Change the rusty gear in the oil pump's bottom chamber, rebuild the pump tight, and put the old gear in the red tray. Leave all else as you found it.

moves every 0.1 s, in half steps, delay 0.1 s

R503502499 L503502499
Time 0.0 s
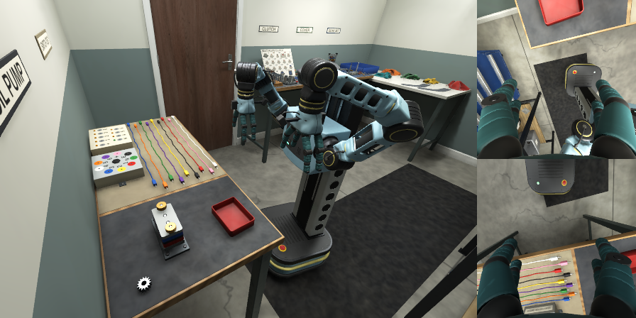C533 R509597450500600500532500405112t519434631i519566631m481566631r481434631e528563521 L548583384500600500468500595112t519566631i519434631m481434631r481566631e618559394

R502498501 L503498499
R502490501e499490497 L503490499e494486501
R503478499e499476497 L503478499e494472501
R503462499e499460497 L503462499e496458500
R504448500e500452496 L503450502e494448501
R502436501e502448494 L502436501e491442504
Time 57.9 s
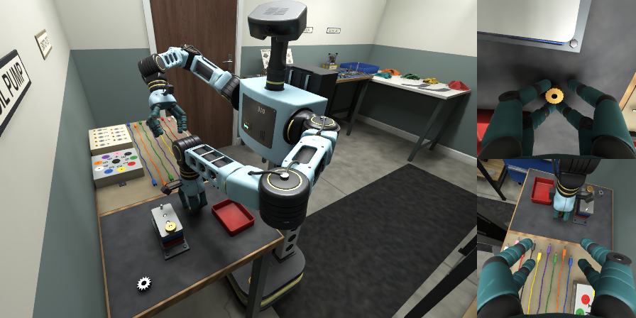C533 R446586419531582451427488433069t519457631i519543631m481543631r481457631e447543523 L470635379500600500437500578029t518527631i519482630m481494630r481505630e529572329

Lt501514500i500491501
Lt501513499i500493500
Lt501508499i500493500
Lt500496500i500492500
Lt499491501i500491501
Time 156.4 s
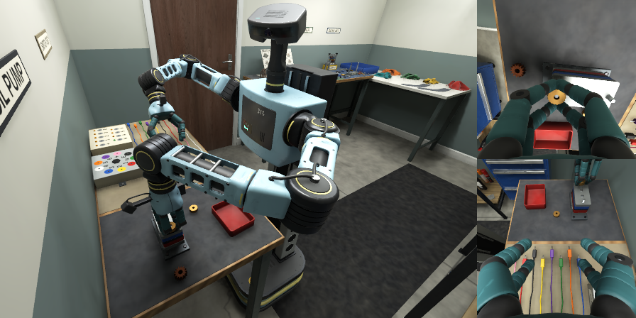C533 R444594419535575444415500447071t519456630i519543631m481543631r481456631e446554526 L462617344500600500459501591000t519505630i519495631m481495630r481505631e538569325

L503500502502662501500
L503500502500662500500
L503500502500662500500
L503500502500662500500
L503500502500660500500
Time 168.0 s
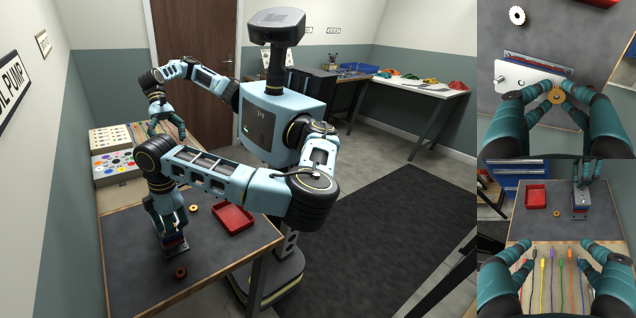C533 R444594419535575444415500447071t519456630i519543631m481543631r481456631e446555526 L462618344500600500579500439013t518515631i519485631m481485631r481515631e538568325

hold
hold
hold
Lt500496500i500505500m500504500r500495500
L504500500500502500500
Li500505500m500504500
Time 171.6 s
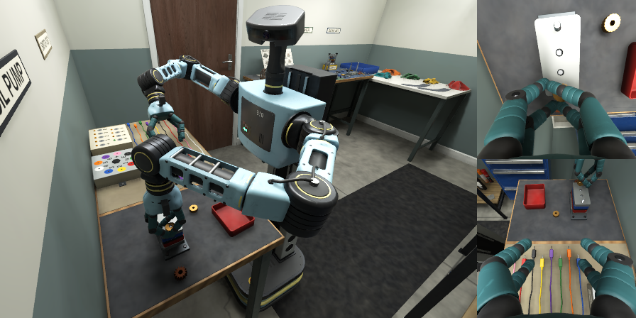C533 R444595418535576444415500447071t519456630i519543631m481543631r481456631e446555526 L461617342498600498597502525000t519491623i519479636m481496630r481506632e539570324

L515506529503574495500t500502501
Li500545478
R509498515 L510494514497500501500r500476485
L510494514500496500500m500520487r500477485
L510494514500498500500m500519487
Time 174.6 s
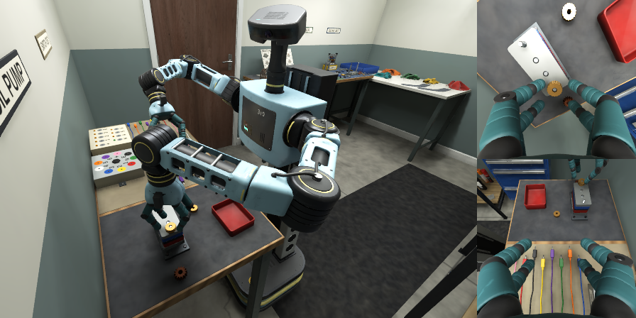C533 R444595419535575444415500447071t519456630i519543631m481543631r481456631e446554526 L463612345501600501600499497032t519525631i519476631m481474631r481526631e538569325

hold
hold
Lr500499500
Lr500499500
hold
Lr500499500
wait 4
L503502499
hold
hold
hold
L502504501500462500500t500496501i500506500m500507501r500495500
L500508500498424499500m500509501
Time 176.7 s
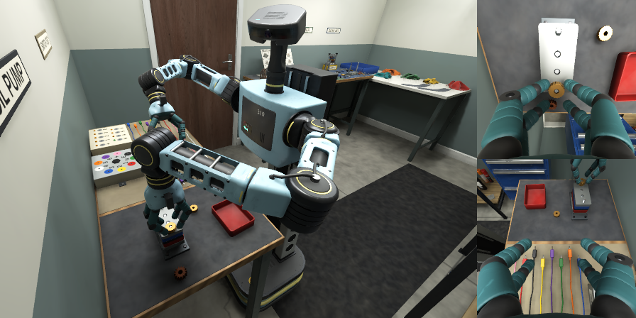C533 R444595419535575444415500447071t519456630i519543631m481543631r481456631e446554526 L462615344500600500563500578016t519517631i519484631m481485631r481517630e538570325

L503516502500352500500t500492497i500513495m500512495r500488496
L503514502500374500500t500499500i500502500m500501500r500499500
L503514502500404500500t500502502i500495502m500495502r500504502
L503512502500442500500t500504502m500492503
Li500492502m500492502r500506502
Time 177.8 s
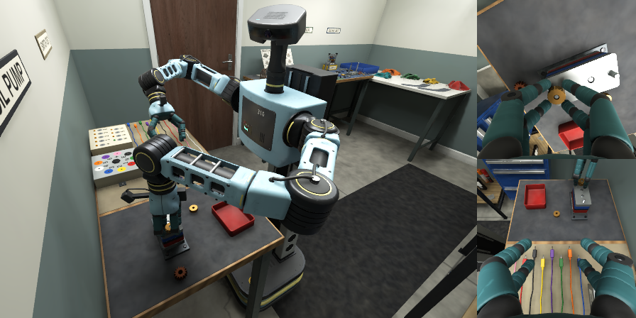C533 R444595419535575444415500447071t519456630i519543631m481543631r481456631e446554526 L462618344500600500484500599011t519513631i519486631m481486631r481514631e538570325

Lm500506500r500495500
L503500502500502500500t500495500i500506500m500506500r500495500
L503500502500504500500t500495500i500506500m500506500r500495500
L503500502500514500500i500506500m500506500r500495500
L503502502500548500500t500498499i500505498m500505498r500495498
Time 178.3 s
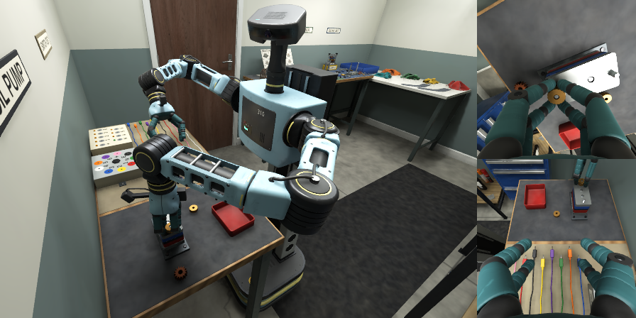C533 R444595419535575444415500447071t519456630i519543631m481543631r481456631e446554526 L462618344500600500486500599000t519508631i519492632m481492632r481509632e538570325

L503502502500584500500t500493496i500513493m500514493r500487493
L503502502500614500500t500485492i500524486m500524486r500476487
L503500502500628500500t500484492i500525485m500524486r500476486
L503500502501632503500i500524486
L503500502502634501500
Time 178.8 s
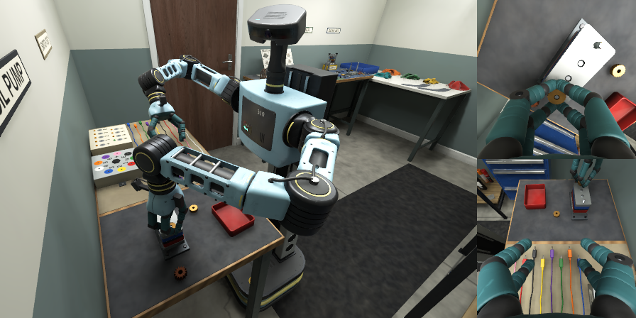C533 R444595419535575444415500447071t519456630i519543631m481543631r481456631e446554526 L462618344500600500561500579000t519505630i519494631m481495630r481506630e538570325

L503500502502634501500
L503500502500636500500
L503500502500636500500r500479488
L503500502500628500500t499489494e480498509
L503500502500594500500
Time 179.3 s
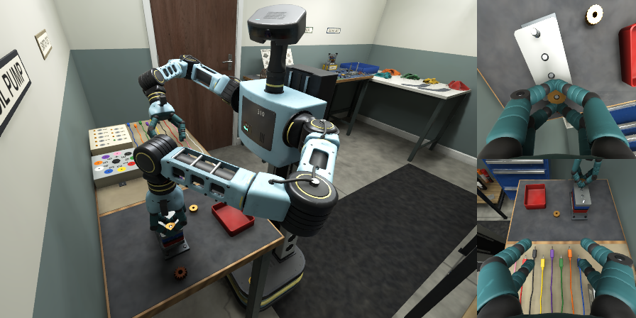C533 R444595419535575444415500447071t519456630i519543631m481543631r481456631e446554526 L462618344500600500600500508000t520502628i519495631m481498629r481504630e538571325

hold
hold
Lt499490495r500477486
L503500502
L503500502500502500500
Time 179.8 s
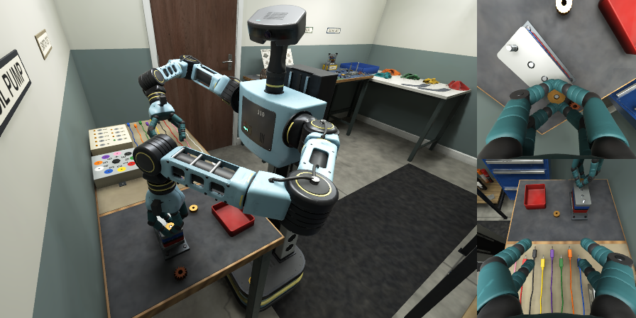C533 R444595419535575444415500447071t519456630i519543631m481543631r481456631e446555526 L462618344500600500599500485000t520501628i519494631m481499629r481506631e538570325

hold
hold
L503500502500494500500m500518489r500477486
L503500502500482500500t499496497i500517490m500511493r500484490
L503500502500444500500t499506501i500503497m500498499r500497497
L504500500500404500500t499512503i500493500m500488502r500507500
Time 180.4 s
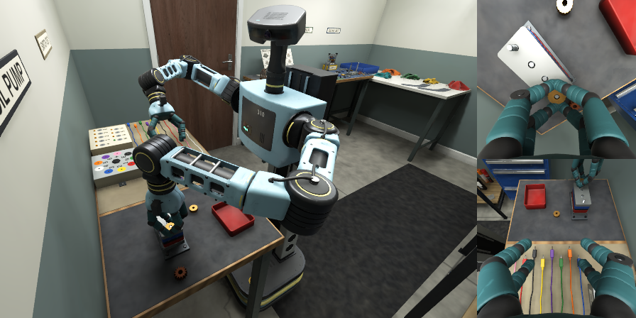C533 R444595419535575444415500447071t519456630i519543631m481543631r481456631e446555526 L462618344500600500599500490000t520502628i519495631m481498629r481506631e538570325

L504500500500374500500t499513503i500490501m500487502r500510501
L504498500499358502500t499512502i500487501m500486502r500512502
L503500502500354500500i500490501m500489501r500510501
L503502502500352500500t500501500i500496500m500497500r500503500
L503502502500350500500i500501500m500501500
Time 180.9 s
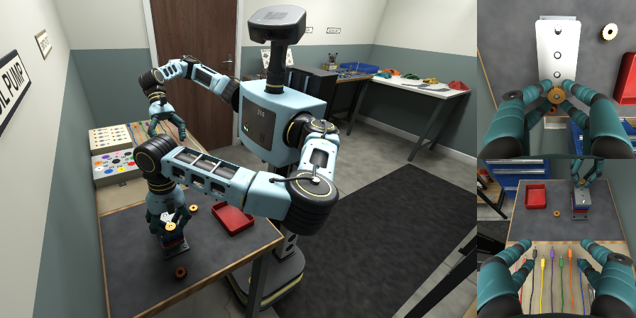C533 R444595419535575444415500447071t519456630i519543631m481543631r481456631e446555526 L462618344500600501572500570017t519517631i519484631m481483631r481516631e538571325

L503502502498358499500t500498500i500502500r500498500e484500506
L503500502498396499500
L503500502500440500500t500499500
hold
L504502500
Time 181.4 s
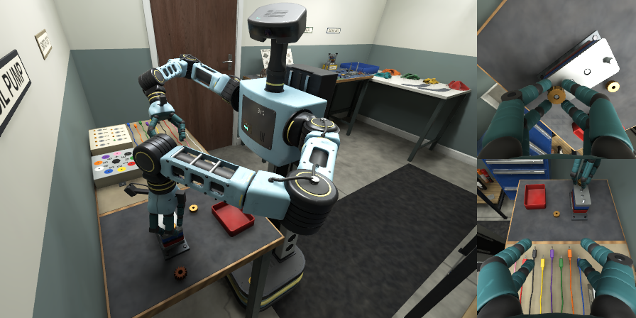C533 R444595419535575444415500447071t519456630i519543631m481543631r481456631e446554526 L462618344500600500505500600014t519515631i519485631m481485631r481515631e538570325

hold
hold
Lt500495500i500505500m500505500r500495500
L503500502500502500500
Lt500495500i500505500m500505500r500495500
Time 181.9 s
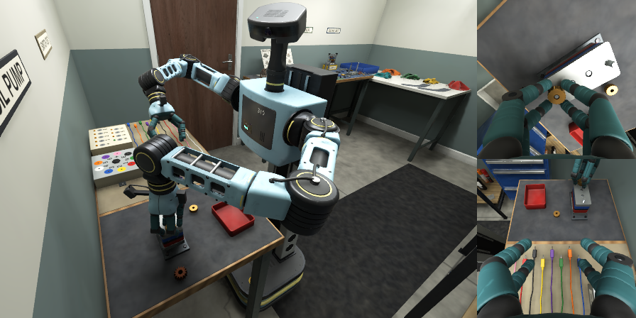C533 R444595419535575444415500447071t519456630i519543631m481543631r481456631e446554526 L462618344500600500503500600007t519511631i519488631m481488631r481512631e538570325

Lt500495500i500505500m500505500r500495500
L502502501500504500500t500495500i500505500m500505500r500495500
L502502501500514500500t500495500i500505500m500505500r500495500
L503502502500552500500t500497498i500505498m500504498r500495498
L504502500500596500500t500491496i500514494m500514494r500486494
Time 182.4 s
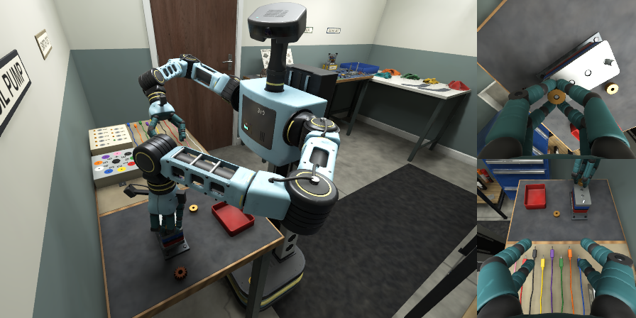C533 R444595419535575444415500447071t519456630i519543631m481543631r481456631e446554526 L462618344500600500519500598000t519506631i519492632m481493631r481508632e538570325

L504502500500628500500t500487494i500519490m500519490r500481490
L503500502500642500500
L503500502500648500500
L503500502502650501500t499490495i500519490r500484491
L503500502502652501500t499491495i500519490m500515492r500481490
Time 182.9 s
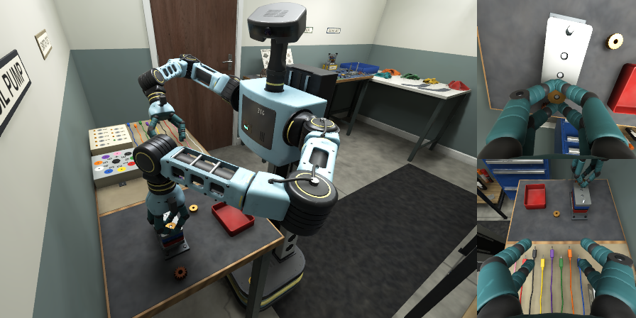C533 R444595419535575444415500447071t519456630i519543631m481543631r481456631e446554526 L462618344500600500592500540000t520501629i519494631m481498629r481506631e538571325

L503500502502644501500t499490494i500521488m500517490r500479488
L503500502500606500500t499489494i500523487m500518489r500477487
Lt499489494i500524486r500476486
L503500502500526500500i500525485r500475485
Lm500518489
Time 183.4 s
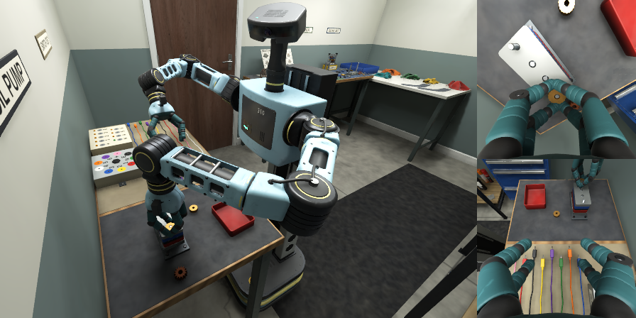C533 R444595419535575444415500447071t519456630i519543631m481543631r481456631e446554526 L462618344500600500599500485000t520501629i519492632m481499629r481508632e538571325

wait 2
Lm500518489
Lt499497497i500517490m500509494r500483490
Lt499511501i500500497m500492500r500501497
L503500502t499521502i500487499m500480502r500513499
L503490502500496500500t499520503i500485500m500479503r500514500
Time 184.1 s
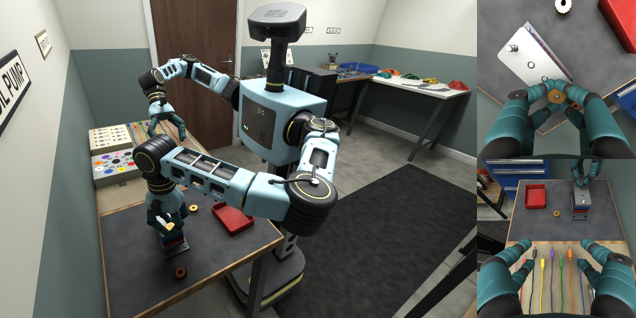C533 R444595419535575444415500447071t519456630i519543631m481543631r481456631e446554526 L462618344500600501599500484003t519509630i519490630m481493629r481510630e538571325

L503476502500486500500t499515501i500485500m500481502
L506462506500466500500t499506500i500492500m500491501r500507500
L506456513500444500500i500497500m500497500
L511464531500424500500e483482508
L515478550500410500500t500499500
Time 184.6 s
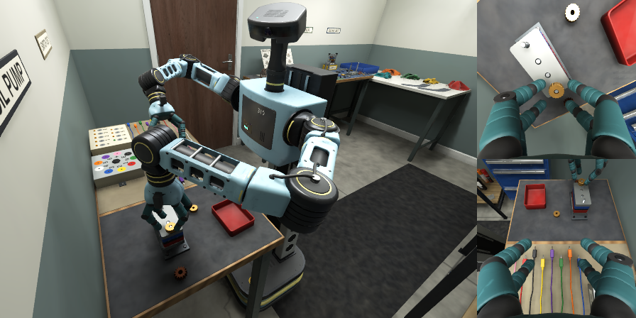C533 R444595419535575444415500447071t519456630i519543631m481543631r481456631e446554526 L463611347500600500599500516031t518524631i519476631m481477631r481523631e537568325

L521490575500390500500
L525498594500370500500
L529502604500360500500
L529502604500360500500
L526506593500374500500
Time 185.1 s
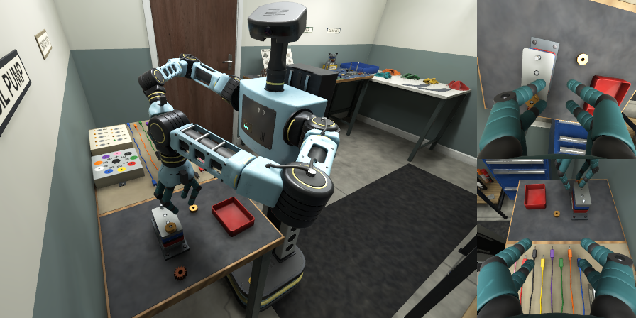C533 R444595419535575444415500447071t519456630i519543631m481543631r481456631e446553526 L466610363500600500559500581030t518523631i519476631m481477631r481523631e534567326

L523512579501390498500
L520520562503408499500e475502513
L516528549502420501500
L512536536502424501500
L509546530500422500500
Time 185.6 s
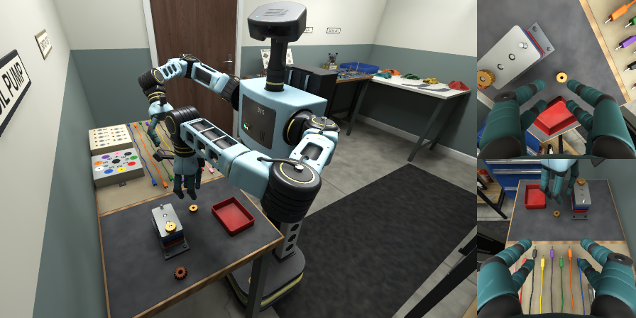C533 R444595419535575444415500447071t519456630i519543631m481543631r481456631e446553526 L470614376500600500497500600030t518523631i519476631m481477631r481523631e530567328

L508558521500416500500
L507564514500412500500
L506560506500422500500
L505546503500438500500
L504530500500460500500
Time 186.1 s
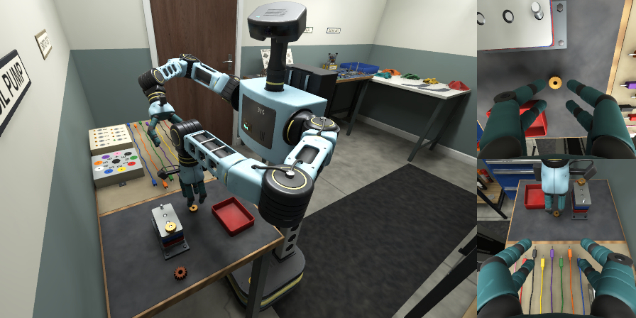C533 R444595419535575444415500447071t519456630i519543631m481543631r481456631e446553526 L470625378500600500446500584030t518523631i519476631m481477631r481523631e529571329

hold
hold
hold
hold
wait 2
L503514499t500496500i500505500m500505500r500495500
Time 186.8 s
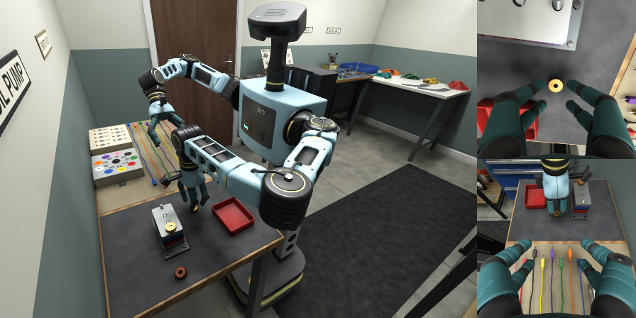C533 R444595419535575444415500447071t519456630i519543631m481543631r481456631e446553526 L470627378500600500438500579030t518523631i519476631m481477631r481523631e529572329

L502526497
L502536497t500496500i500505500m500505500
L502538497t500496500i500505500m500505500r500495500
L501532498t500496500i500505500m500505500r500495500
L503526499t500496500i500505500m500505500
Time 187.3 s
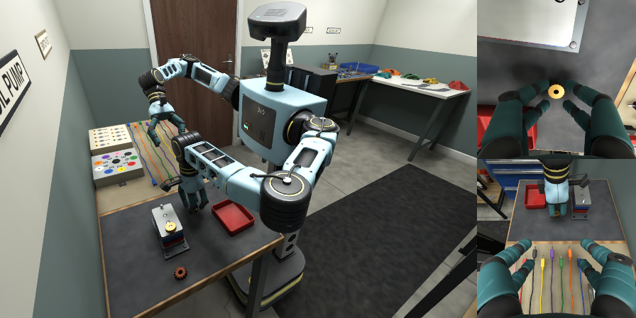C533 R444595419535575444415500447071t519456630i519543631m481543631r481456631e446553526 L470633378501600500438500579016t518516631i519484631m481484631r481516631e530575329

Lt500496500i500505500m500505500r500495500
L504508500502502501500t500496500i500505500m500505500r500495500
Lt500496500i500505500m500505500
Lt500496500i500505500m500505500r500495500
Lt500496500i500505500m500505500r500495500
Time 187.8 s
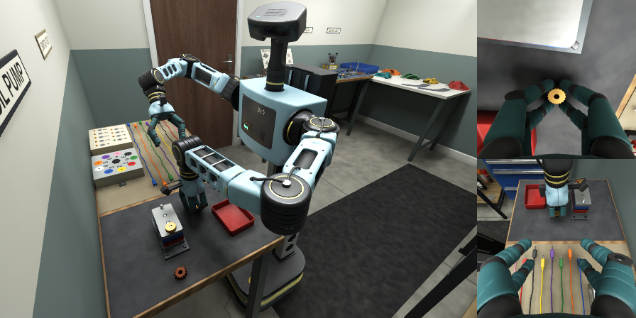C533 R444595419535575444415500447071t519456630i519543631m481543631r481456631e446553526 L470634378500600501439500579005t518511631i519490631m481490631r481510631e530576329

L503500502t500495500i500505500m500505500
L502492501t500498499i500505498m500504498r500496498
L502480501499494502500t500493496i500513493m500512494r500488494
L503462499499464502500t500485492i500523487m500522487r500478488
L503446499500428500500t500484492i500524486m500524486r500476487
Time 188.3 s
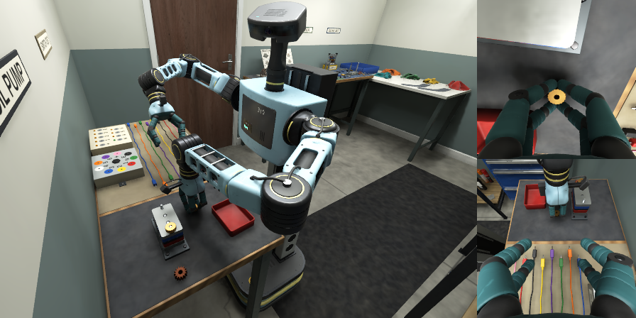C533 R444595419535575444415500447071t519456630i519543631m481543631r481456631e446553526 L470631378500600500432500573000t519507629i519495630m481495630r481506630e530575328

L503436499500392500500m500523487e491472504
L503432499501372498500i500521488
L500434500500368500500
L498438499500372500500
L494444494500382500500
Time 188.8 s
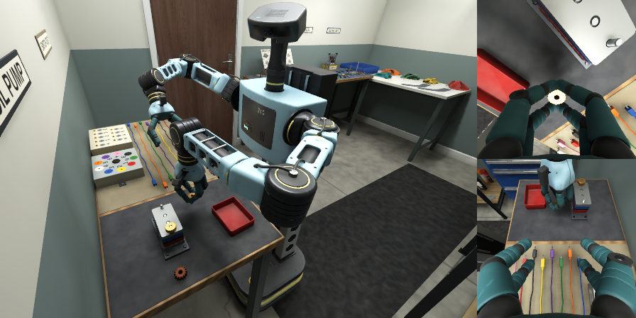C533 R444595419535575444415500447071t519456630i519543631m481543631r481456631e446554526 L470617377499600500400499498000t519506629i519495630m481495630r481505630e530569328

L488450490501388498500
L484458485501394498500
L477464480500396500500
L470474476500394500500
L465480473500388500500
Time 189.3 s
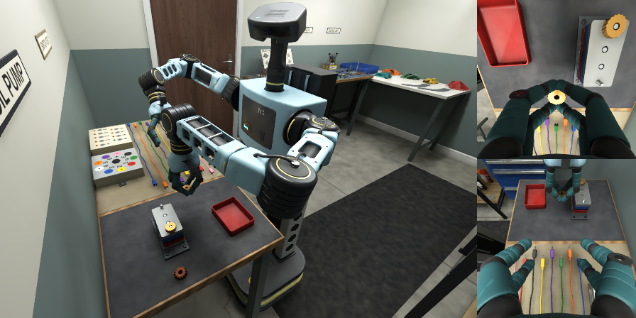C533 R444595419535575444415500447071t519456630i519543631m481543631r481456631e446553526 L465610374500600500423500436000t519506629i519495630m481495630r481505630e529565330

L458488469500380500500
L453494465500370500500
L451498462500364500500e470492521
L451500462500364500500e469492523
L456506465499374502500
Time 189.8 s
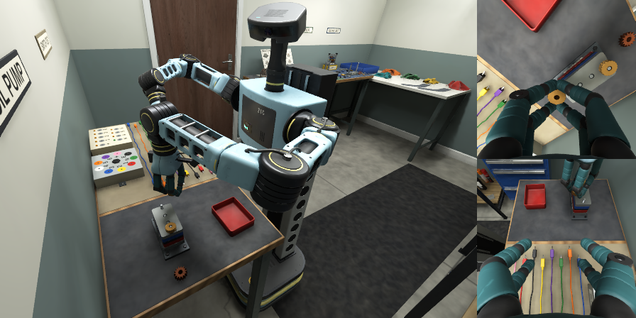C533 R444595419535575444415500447071t519456630i519543631m481543631r481456631e446554526 L455608366500600501509501400000t519506629i519495630m481495630r481505630e525563332

L465514473499390502500
L479522482499410502500
L489524491500432500500
L498518496500456500500
hold
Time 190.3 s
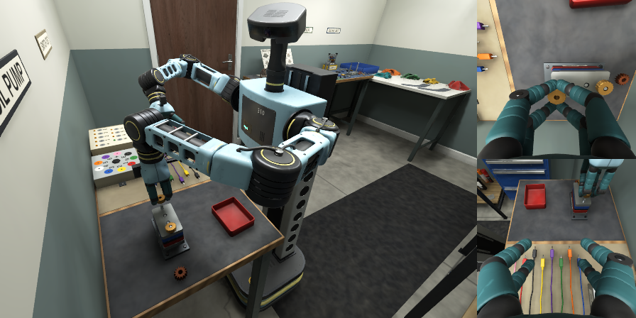C533 R444595419535575444415500447071t519456630i519543631m481543631r481456631e446554526 L450612363500600500557500418000t519506629i519495630m481495630r481505630e523563334

Lt500489495i500518490m500519489r500481490
Lt500491496i500515492m500516492r500485492
hold
hold
hold
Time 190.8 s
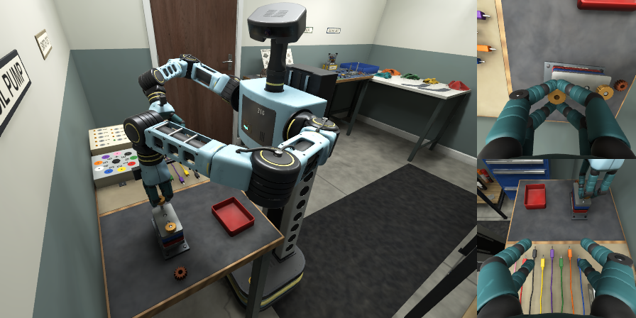C533 R444595419535575444415500447071t519456630i519543631m481543631r481456631e446554526 L450612363500600500560500420000t519506630i519495630m481494631r481506630e523563333

L506508502499480502500
L506514502500464500500
L506518502500464500500
L503520502
L503520502
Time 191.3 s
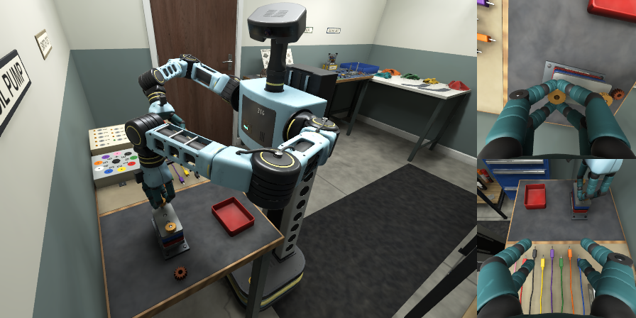C533 R444595419535575444415500447071t519456630i519543631m481543631r481456631e446554526 L451614363500600500572500431000t519506630i519495630m481494631r481506630e523564333

L503518502
L504514500
hold
Lt499490496i500516492m500517491r500483491
Lt499489495i500519490m500520489r500481490
Lt500487494i500521489m500522488r500479488
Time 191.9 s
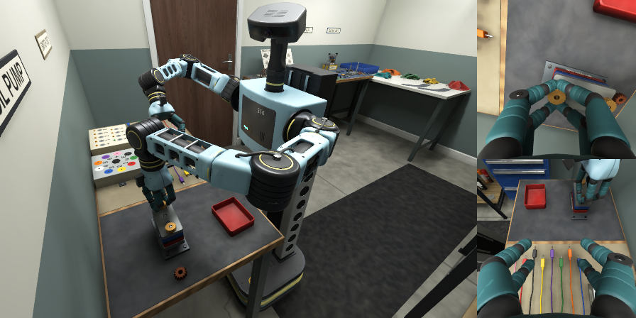C533 R444595419535575444415500447071t519456630i519543631m481543631r481456631e446554526 L450617363500600500573500432000t519506630i519495630m481495630r481506630e523565333

Lt500486493i500522487m500523486r500478487
L504504500500502500500
L504504500500516500500m500522487
L506502502500538500500
L506502502500578500500
L504502500500614500500
L504502500500640500500
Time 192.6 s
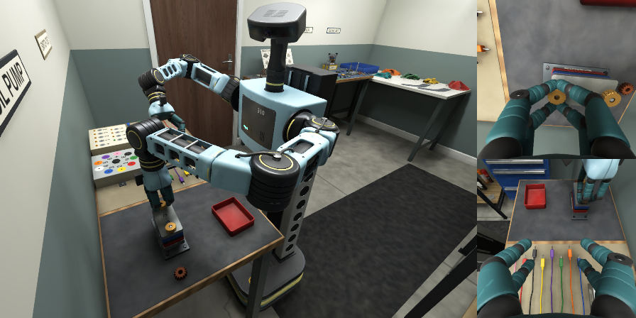C533 R444595419535575444415500447071t519456630i519543631m481543631r481456631e446554526 L450617363500600500538500407000t519506630i519495630m481495630r481506630e523565333

L504502500500654500500
L504502500500658500500
L504502500500660500500
L504502500500660500500
L504502500500660500500
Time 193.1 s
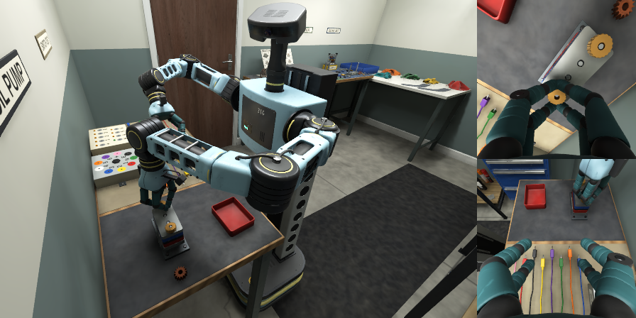C533 R444595419535575444415500447071t519456630i519543631m481543631r481456631e446554526 L451617363500600500436500423000t519506630i519495630m481495630r481506630e523567333

L504502500500658500500
L504502500499658502500
L503502502501658503500
L503502502500660500500e486502510
L503502502500660500500
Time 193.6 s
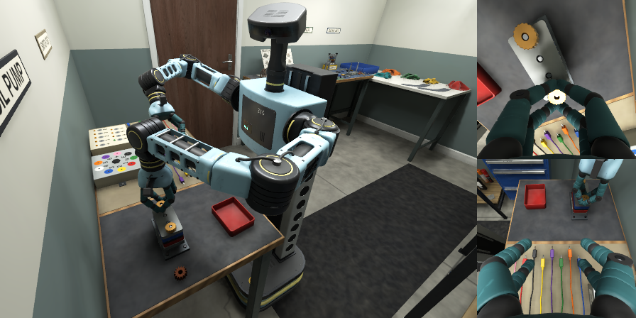C533 R444595419535575444415500447071t519456630i519543631m481543631r481456631e446554526 L451617363500600500401500510000t519506630i519495630m481495630r481506630e523567333

L503502502500660500500
L503502502500660500500
L503502502500660500500
L503502502500660500500
L503502502502660501500
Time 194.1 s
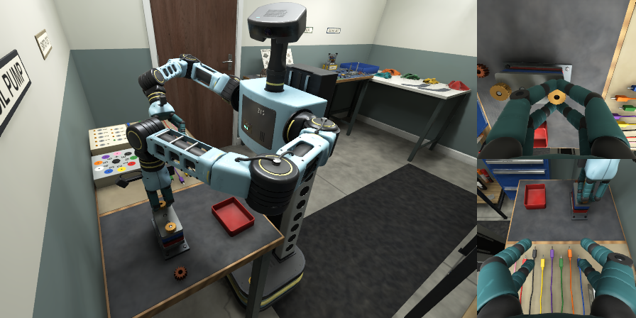C533 R444595419535575444415500447071t519456630i519543631m481543631r481456631e446554526 L451617363500600500474500597000t519506630i519495630m481495630r481506630e523567333

L503502502502660501500
L503500502502658501500
L503500502500658500500
L505500503500660500500
L505500503500660500500
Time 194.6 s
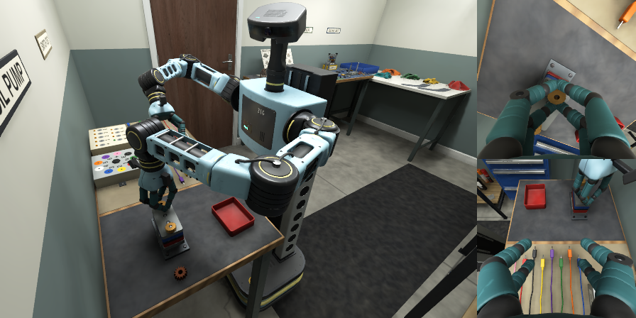C533 R444595419535575444415500447071t519456630i519543631m481543631r481456631e446554526 L450617363500600500574500567000t519506630i519495630m481495630r481506630e523568333

L505500503500660500500
L506500502500660500500
L506500502500652500500
L506500502500610500500
L504500500500564500500
